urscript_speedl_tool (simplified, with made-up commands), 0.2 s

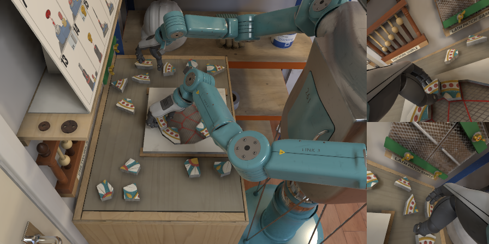R -116 756 873, 0 100 0, -85 0 53, 68, tips 15 5 124, 21 88 125, 4 88 125. L -64 787 626, -6 98 18, 94 0 33, 28, tips 15 -24 125, 21 -68 125, 4 -67 125. Base. Camera 842, 1 79 62, 100 -1 0

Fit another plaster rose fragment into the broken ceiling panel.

right: speedl(in_tool([0.000, 0.000, 0.000, 0.00, 0.00, 0.00]), a=5)
right: rq_move(73)
right: set_thumb([0.000, 0.000, 0.000])
right: set_index([0.000, 0.000, 0.000])
right: set_middle([0.000, 0.000, 0.000])
left: speedl(in_tool([0.001, 0.008, 0.008, 0.03, -0.03, 0.00]), a=5)
left: rq_move(220)
left: set_thumb([0.000, 0.000, 0.000])
left: set_index([0.000, 0.000, 0.000])
left: set_middle([0.000, 0.000, 0.000])
set_base([0.000, 0.000, 0.00])
